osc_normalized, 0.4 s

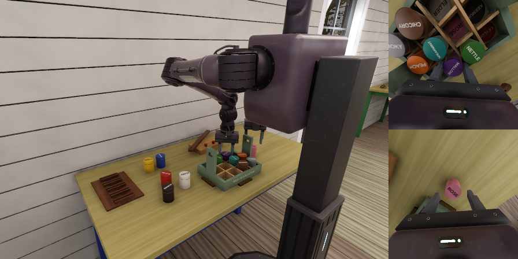R 322 -215 90, 0 0 -100, -70 -71 0, 68. L 332 -23 66, 0 0 -100, 71 71 0, 47. Base. Camera -340 669 575, 75 -55 -37, -60 -80 0

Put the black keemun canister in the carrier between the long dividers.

[0.000, 0.000, 0.000, 0.000, 0.000, 0.000, -0.24, 0.000, 0.000, 0.051, 0.000, 0.000, 0.000, -0.10, 0.000, 0.000, 0.000]
